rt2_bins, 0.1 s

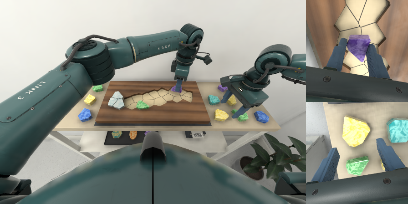R 379 -310 62, 0 1 -100, 98 19 0, 66. L 498 -118 74, 0 1 -100, -96 27 0, 35. Base. Head 0 50. Camera 106 0 423, 64 0 -77, 0 -100 0

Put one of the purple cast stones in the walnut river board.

0 128 126 127 129 128 127 103 128 125 127 129 127 123 194 128 128 128 128 128
